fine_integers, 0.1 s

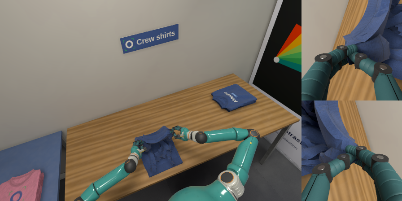R 543 -123 211, 78 46 -42, 57 -25 78, 0, tips 0 0 144, 12 -3 145, -12 9 149. L 546 114 210, 78 -46 -42, -57 -26 -78, 0, tips 0 3 145, 12 2 146, -12 -9 149. Base. Camera -124 170 1185, 72 -18 -67, -34 -93 -11
54294,-12349,21069,17291,17298,15077,0,0,-29,14449,1152,-264,14515,-1152,918,14864,54554,11415,21036,-17366,17173,-15083,0,0,261,14538,1151,190,14574,-1151,-869,14888,0,0,0

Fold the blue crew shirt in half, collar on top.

54104,-12368,20964,18265,17748,14481,0,0,1371,13655,1151,-1180,14010,-1152,-785,14064,54475,11565,20864,-18381,17643,-14427,0,0,-1247,13733,1152,1220,14000,-1152,957,14059,-1,0,0
